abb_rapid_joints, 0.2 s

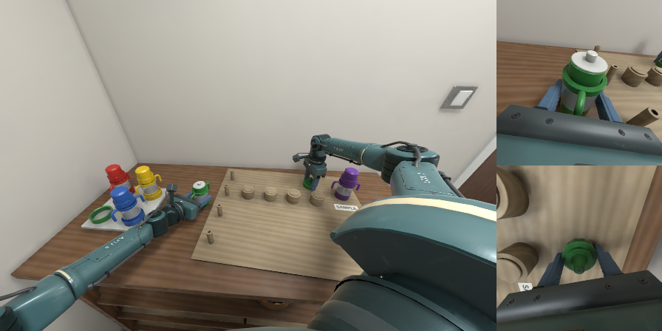R joints 67 73 -81 58 -88 75 -80, 424 -620 843, 0 0 -100, 90 -45 0, 58. L joints 63 1 -92 52 -17 4 -95, 611 -173 863, 50 -81 -30, -86 -52 -1, 57. Torso joints 392. Base. Head -35 34. Camera 102 -51 1339, 68 -47 -56, -57 -82 0
T_ROB_R: MoveAbsJ [67.0,73.4,-81.5,57.9,-88.0,75.1,-79.9], vmax, fine, tool0;
T_ROB_R: g_MoveTo 57.6;
T_ROB_L: MoveAbsJ [63.1,1.1,-91.8,51.5,-17.2,4.2,-95.4], vmax, fine, tool0;
T_ROB_L: g_MoveTo 57.2;
Set_torso [391.7];
Set_base [0.0,0.0,0.0];
Set_head [-34.8,33.9];

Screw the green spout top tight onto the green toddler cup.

T_ROB_R: g_MoveTo 47.6;
T_ROB_L: g_MoveTo 47.6;
Set_base [0.1,0.1,0.0];
Set_head [-34.7,33.9];
